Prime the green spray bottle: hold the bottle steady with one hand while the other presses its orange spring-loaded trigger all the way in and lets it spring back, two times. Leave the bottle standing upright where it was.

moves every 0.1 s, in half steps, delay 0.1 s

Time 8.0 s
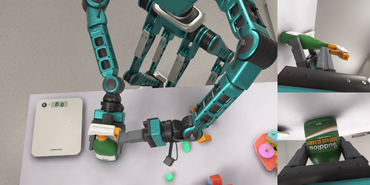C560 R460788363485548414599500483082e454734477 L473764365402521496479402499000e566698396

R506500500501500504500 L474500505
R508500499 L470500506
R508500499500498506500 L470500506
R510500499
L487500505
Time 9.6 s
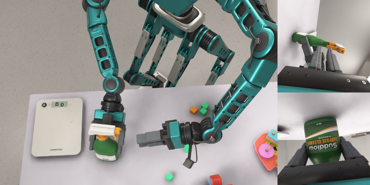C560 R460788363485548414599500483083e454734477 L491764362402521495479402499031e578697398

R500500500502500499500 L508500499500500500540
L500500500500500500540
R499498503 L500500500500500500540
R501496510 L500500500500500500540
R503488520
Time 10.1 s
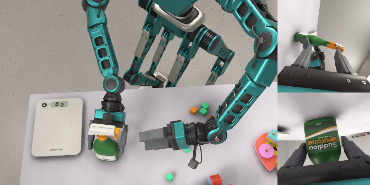C560 R460788364485549414599500483094e452733478 L491764362402521495479402499071e579697399

R507476538
R508466554
R509460563
R509458563
R511458562
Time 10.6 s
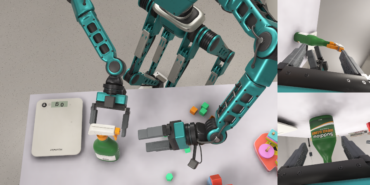C560 R463778379485549414599500483094e436724485 L491764362402521495479402499093e579697399

R511460557
R506470542
R503482527500500500500
R502492512
R501498502
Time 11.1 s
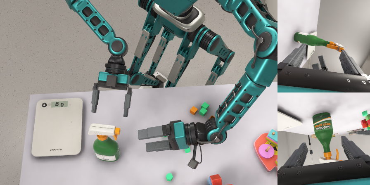C560 R464771389485548414599500483094e429718490 L491764362402521495479402499093e579697399

hold
hold
hold
hold
hold
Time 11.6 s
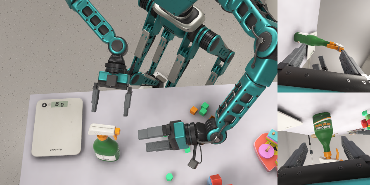C560 R464771389485548414599500483094e429718490 L491764362402521495479402499093e579697399

hold
hold
hold
hold
hold
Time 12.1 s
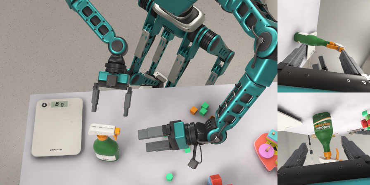C560 R464771389485548414599500483094e429718490 L491764362402521495479402499093e579697399

done
